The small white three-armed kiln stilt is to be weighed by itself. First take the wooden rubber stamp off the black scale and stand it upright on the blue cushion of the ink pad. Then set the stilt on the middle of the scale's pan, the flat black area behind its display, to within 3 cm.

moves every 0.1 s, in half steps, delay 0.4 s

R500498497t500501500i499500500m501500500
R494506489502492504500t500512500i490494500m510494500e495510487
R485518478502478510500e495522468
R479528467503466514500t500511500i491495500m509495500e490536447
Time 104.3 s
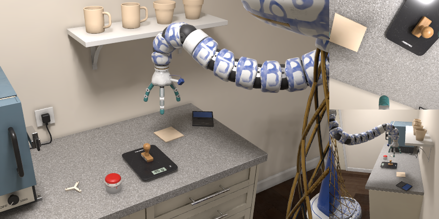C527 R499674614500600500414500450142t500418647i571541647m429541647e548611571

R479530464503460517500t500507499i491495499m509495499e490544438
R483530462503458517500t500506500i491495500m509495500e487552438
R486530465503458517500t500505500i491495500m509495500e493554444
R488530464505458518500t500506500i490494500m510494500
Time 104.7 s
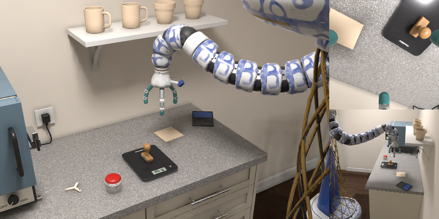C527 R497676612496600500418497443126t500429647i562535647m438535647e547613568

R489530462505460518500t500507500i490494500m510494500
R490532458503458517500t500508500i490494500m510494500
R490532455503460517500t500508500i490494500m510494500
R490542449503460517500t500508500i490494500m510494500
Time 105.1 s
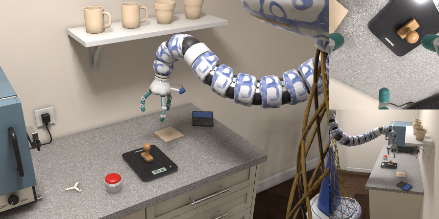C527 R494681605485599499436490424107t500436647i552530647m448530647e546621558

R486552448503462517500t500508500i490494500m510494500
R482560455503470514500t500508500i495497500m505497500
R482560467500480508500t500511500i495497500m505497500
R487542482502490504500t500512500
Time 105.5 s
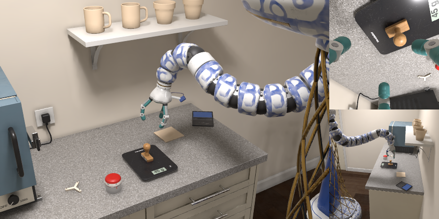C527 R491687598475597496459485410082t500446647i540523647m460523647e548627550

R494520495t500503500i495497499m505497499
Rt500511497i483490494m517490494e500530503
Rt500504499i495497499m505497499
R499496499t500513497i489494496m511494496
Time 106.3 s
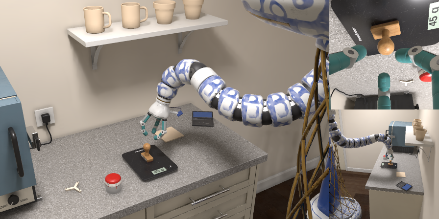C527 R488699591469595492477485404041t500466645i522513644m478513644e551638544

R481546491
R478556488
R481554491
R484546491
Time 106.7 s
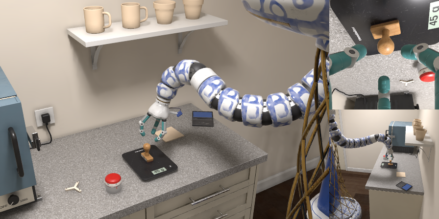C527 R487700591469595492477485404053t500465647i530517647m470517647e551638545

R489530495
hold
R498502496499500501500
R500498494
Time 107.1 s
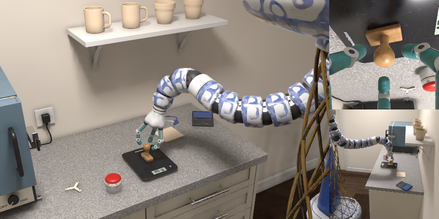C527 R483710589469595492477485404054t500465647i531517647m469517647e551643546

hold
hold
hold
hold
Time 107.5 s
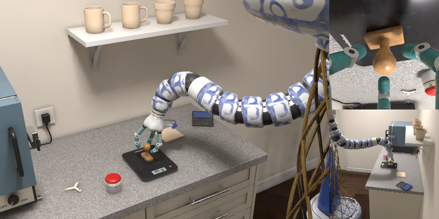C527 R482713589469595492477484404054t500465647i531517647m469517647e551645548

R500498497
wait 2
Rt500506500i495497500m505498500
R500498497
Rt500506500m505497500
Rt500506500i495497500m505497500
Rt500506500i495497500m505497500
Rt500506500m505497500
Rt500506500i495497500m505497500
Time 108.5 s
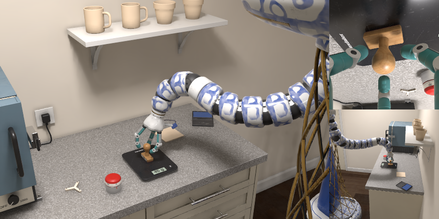C527 R482713588469595492477484404047t500469647i528516647m472516647e551645547

Rt500506500i495497500m505497500
Rt500506500i495497500m505497500
Rt500501500i499500500m505497500
Rt500504498i495497498m505497498
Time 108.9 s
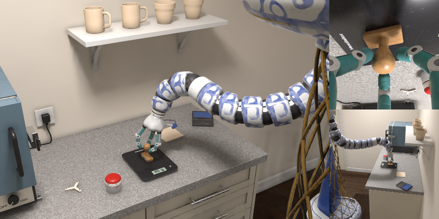C527 R482713588469595492477484404034t500476647i522513647m478513647e551645547

Rt500508496i489494495m510494495
Rt500511495i486492493m512493493
Rt500508497i489494495m510494495
Rt500508497m509495495
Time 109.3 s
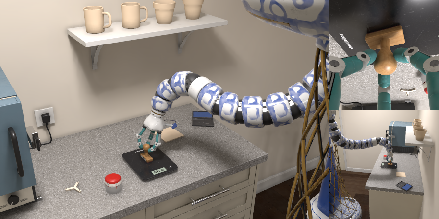C527 R482713588469595492477484404027t500480648i520511648m481511648e551645547

hold
hold
R501472499500502500500
R506446503500506500500
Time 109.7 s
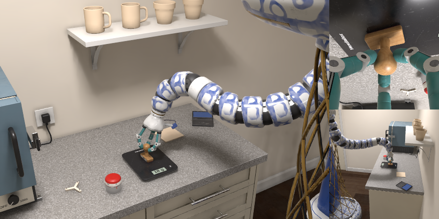C527 R482713588469595492477484404025t500481647i519511647m482510647e551645547

R518428522500516500500
R533428550501528499500t500509496i488493494m511494495
R549444574501538499500t500510495i487492493m512493494
R559462589501544499500t500511495i486491493m513492494
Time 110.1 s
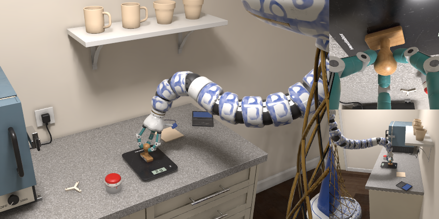C527 R482713588469595492477484404025t500481647i519511647m482510646e551644547

R563482590500546500500
R561492587500546500500m514492493
R558496585501546499500
R553498581501546499500e514500529
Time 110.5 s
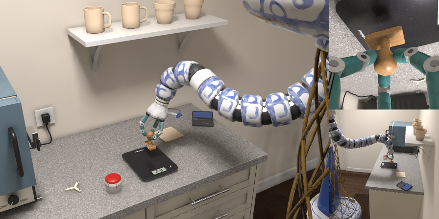C527 R487700596468595496463484408025t500481647i519511647m482510646e551639547

R552498576501546499500
R550498572500546500500
R552498571501546499500
R549498571501546499500
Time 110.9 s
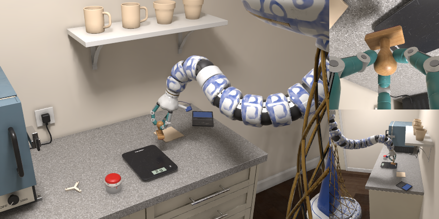C527 R498697612468595505439484422025t500481646i519511647m482510646e554640552

R547498569501546499500
R546498568500546500500
R547498567501546501500
R547498567501546501500
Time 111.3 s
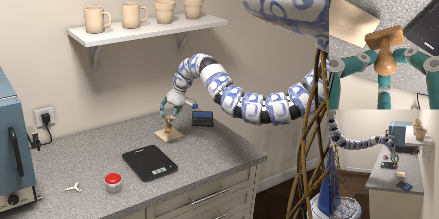C527 R507697626471595514420484443025t500481646i519511647m482510646e557640557

R547498567503546500500
R547498569501546499500
R546496571500546500500
R546496571501546501500
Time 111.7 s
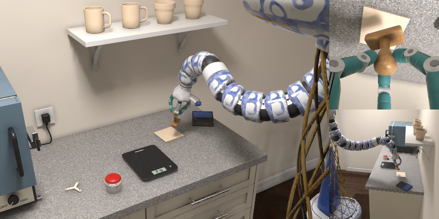C527 R516697639476595522407484468025t500481646i519511647m482510646e560641564

R547496572501546501500
R549498571500546500500
R550496575500546500500
R553496578500544500500
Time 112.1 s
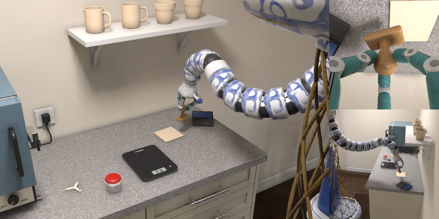C527 R525698652484595528401485496025t500481646i519511647m482510646e562642572

R555498582503544500500
R556500583501544501500
R559508586501546501500
R561518590500544500500
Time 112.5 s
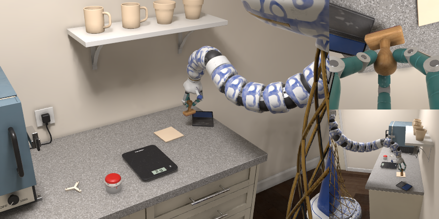C527 R534698666492595531404484524025t500481646i519511647m482510646e566641584

R552538579500540500500
R540556560501532501500
R522560529501520501500
R512554508
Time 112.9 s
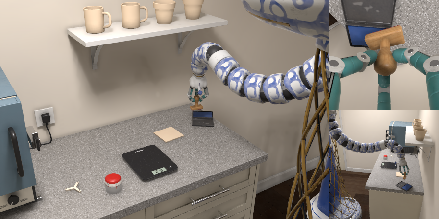C527 R544698681501595532414484549025t500481646i519510647m482510646e572638599

R499532499
hold
hold
R501498496
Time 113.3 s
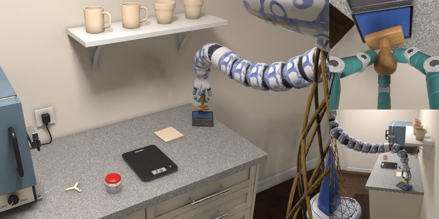C527 R552708694509595531427485567025t500481646i519510647m482510646e578636613

hold
R500498497
R499500499
R499504499i485492493m513493494
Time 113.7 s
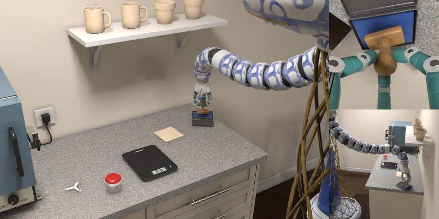C527 R552712694509595531428484567025t500481646i519510647m482510646e579638613

R500508497
R500510497
R500510497e505496510
R500508497e506494508
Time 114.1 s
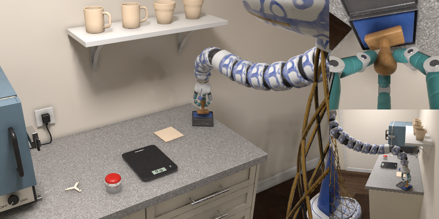C527 R552712694509595532427484567025t500481646i519510647m482510646e579638613

R500498497e502498504
hold
hold
R497498497
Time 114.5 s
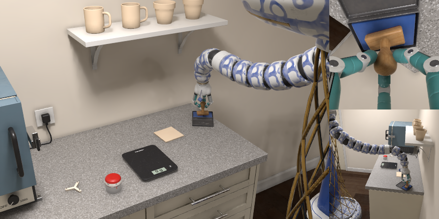C527 R552714694509595531427484567025t500481646i519511646m482511646e579638614

hold
hold
Ri486491493
Rt500506498i490494495m510495496
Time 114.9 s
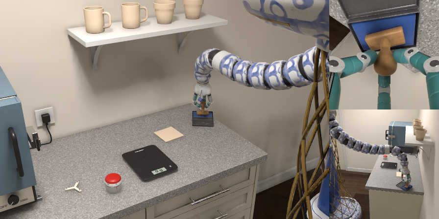C527 R553714694509595531427484567025t500481646i518511646m482511646e579638614

Rt500489504i506503503m493504503
Rt500466507i531517506m469518506
Rt500445502i545526502m454527502
Rt500450497i545526497
R500496497t500470495i529517494m471517494
Rt500486495
Rt500494498m492505497
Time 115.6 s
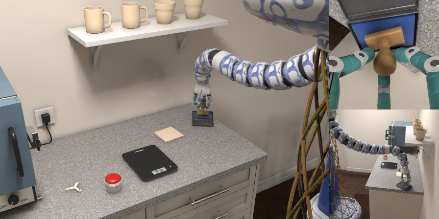C527 R552714694509595531427484567042t500471650i525514650m475514650e579638614

Rt500495498
hold
Rt500501500i499500500m500499500
R497482492t500514501i490495500m510494500
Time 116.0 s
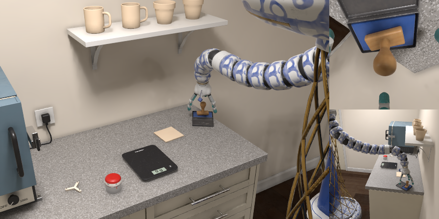C527 R552714694509595531427484567141t500421648i569539647m433539648e579638614

R495460485
R488434469500498500500t500511499i491495499m509495499
R480414454500496500500t500506499i492495499m508495499
R467410436500492500500t500505500i491494500m509495500
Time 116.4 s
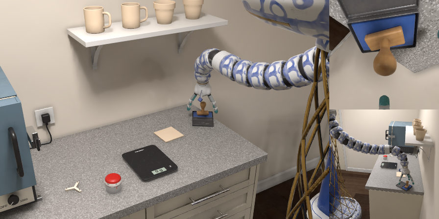C527 R552714694509595531427484567142t500417646i570540647m430541647e579638614

R455418419499490499500t500505500i490494500m510494500
R439428407499486499500t500506500i490494500m511494500
R432440397500484497500t500507500i490494500m510494500
R428452393500484497500t500508500i490494500m510494500
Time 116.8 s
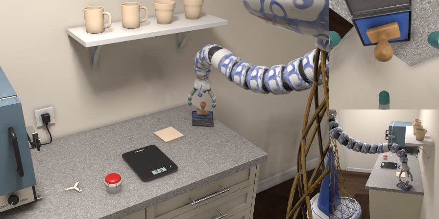C527 R551704690507594532427483566120t500432647i558534647m441534647e576637608

R423460389500482497500t500508500i490494498m510494498
R420466392499480499500t500508500i490494494m510494494
R420470392499480499500t500509500i490494490m510494490
R420472392497480497500t500509500i489494488m511494488
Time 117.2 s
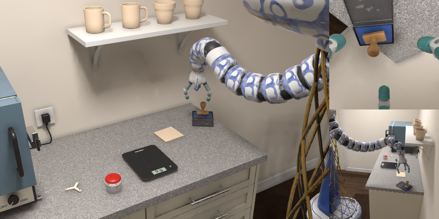C527 R542691675504594532422483560096t500439647i547527647m453527647e566636593

R418474392497478497500t500511495i490495491m510494491
R418470395499478499500t500512491i490495495m510495495e451476418
R415468398500478500500t500512488i492496498m508496498e455472419
R414466399500476500500t500513490i495497500m505497500e460470423
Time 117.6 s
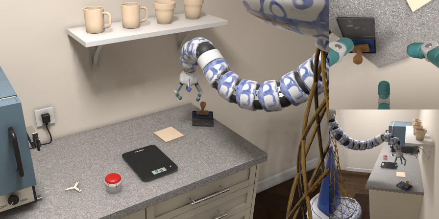C527 R528684656500594533415483550070t500449647i534519641m466519641e556635576

R412466401500476500500t500510494e461470430
R414466405499476499500t500507497i499499500m501499500
R412466404499476499500t500505499
R411466405499476501500t500498502i499499499m501499499
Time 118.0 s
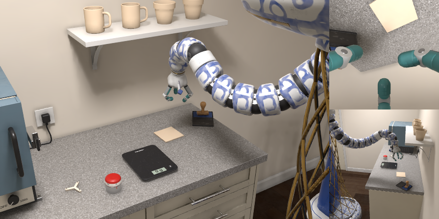C527 R513679638497595532409484538043t500464639i522513633m478513633e547631561

R412464406499476501500t500496501i496498498m504498498
R411462408499476501500t500503500i500499500m500501500
R408460408500474500500i501500501m499501501
R408460408500476500500t500505499i502501501m498501501
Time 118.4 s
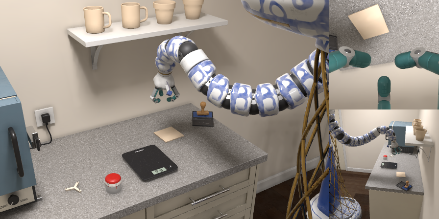C527 R497673621492595531404485524032t500474632i520512633m480512633e540626549

R410460412499476501500
R410460412499476501500
R408458411499476501500e476446499
R408458411499476501500e475444506
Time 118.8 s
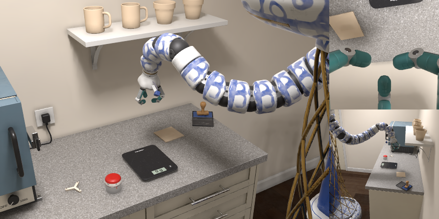C527 R481667604488595529402484509030t500475633i519510632m481511632e535620541

R410460412499478501500e468444514
R408458414497478503500e462446514
R411460416497480503500
R416460420497480503500
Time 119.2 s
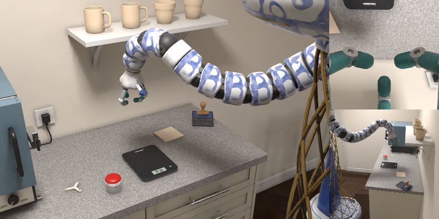C527 R464660589484595527401485495030t500477633i520511633m480512633e529612538

R419462423497482503500
R421464423499484501500
R423462427499486501500
R427466431499486501500
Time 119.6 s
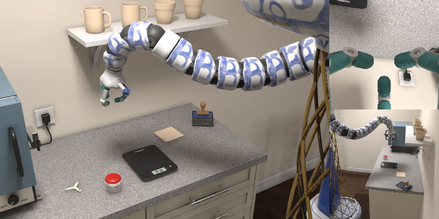C527 R449654575481595525402485484030t500477633i520511633m480512633e522602540

R432466435499488504500
R439470440499490504500
R442472442499490501500
R449472452
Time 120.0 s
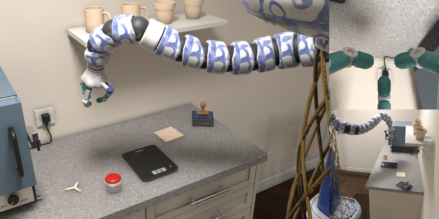C527 R433647560479595522405485472030t500477633i520511633m480512633e513589540

R458476460499496501500
R469482466
R480484478
hold
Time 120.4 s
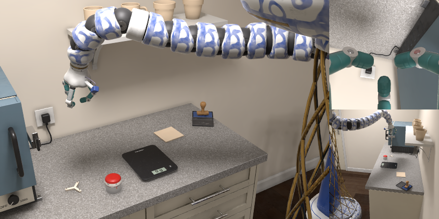C527 R421642549477595520407485466030t500477633i520511633m480512633e503576536

hold
hold
hold
hold
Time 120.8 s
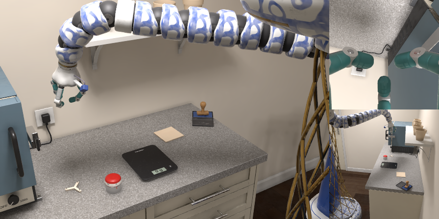C527 R414639543476595519408484465030t500477633i520511633m480512633e497565529

R504498498
R506498500
hold
hold
hold
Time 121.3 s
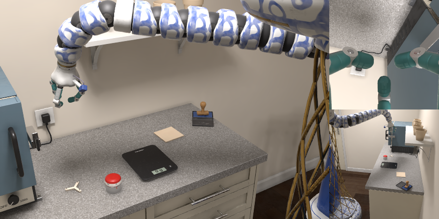C527 R413639543476595519408484464030t500477633i520511633m480512633e497565528

hold
hold
R503504497
R503512497e500512500
R504522498
